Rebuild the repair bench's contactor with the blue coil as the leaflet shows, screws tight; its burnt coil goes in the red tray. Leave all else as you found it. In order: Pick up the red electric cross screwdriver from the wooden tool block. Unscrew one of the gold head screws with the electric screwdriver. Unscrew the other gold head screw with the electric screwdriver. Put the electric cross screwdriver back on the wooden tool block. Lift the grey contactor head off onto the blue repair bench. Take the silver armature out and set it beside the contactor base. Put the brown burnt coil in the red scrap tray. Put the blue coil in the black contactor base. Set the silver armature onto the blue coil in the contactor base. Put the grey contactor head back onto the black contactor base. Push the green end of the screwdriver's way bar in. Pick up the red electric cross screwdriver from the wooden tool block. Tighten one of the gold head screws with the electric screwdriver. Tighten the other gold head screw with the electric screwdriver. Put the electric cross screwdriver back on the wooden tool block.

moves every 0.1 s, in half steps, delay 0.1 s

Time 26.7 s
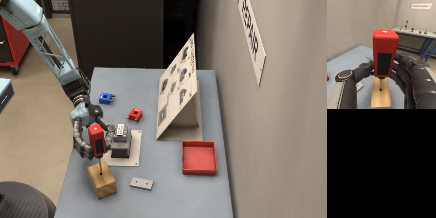C541 R448743484539528412409500460036t500471675i530530678m500531679r470532677e381619523

R499536498
R498546501
R500552500
R498550501
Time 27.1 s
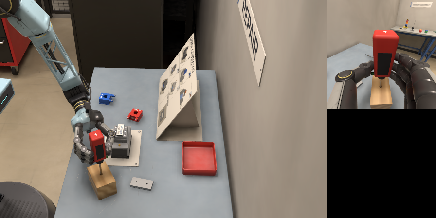C541 R448750484539528412408500460036t500471675i530530678m500531679r470532677e387623522

R500542500
R500528500
R500512500500500500500e513514494
Re505506493
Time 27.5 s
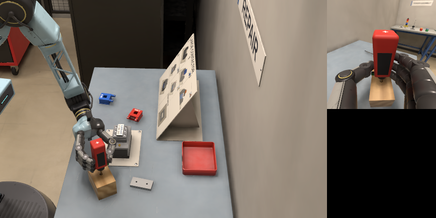C541 R448759484539528412408500460036t500471675i530530678m500531679r470532677e394630522

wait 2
R500500500t500516494i500490497m500489497r500496499
Rt500506498i500497499m500496499r500499499
Rt500499500i500501500m500501500r500501500
hold
